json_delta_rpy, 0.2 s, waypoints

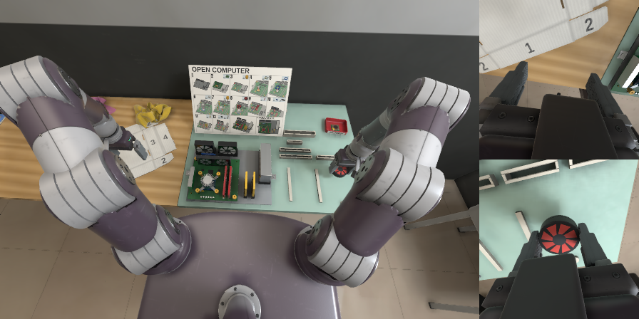R 394 -380 62, 0 0 -100, 0 -100 0, 58. L 369 425 152, 1 0 -100, 0 -100 0, 94. Base. Camera 8 4 812, 48 2 -88, 5 -100 0

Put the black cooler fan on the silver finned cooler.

{"right": {"position": {"x": -7.7, "y": 52.7, "z": 12.3}, "rotation": {"roll": 0.5, "pitch": 0.2, "yaw": 0.0}, "grip": 0.51}, "left": {"position": {"x": 0.0, "y": -0.1, "z": 0.1}, "rotation": {"roll": -0.1, "pitch": -0.1, "yaw": 0.0}}, "base": {"forward": 0.2, "left": -0.1, "turn_left": 0.0}}
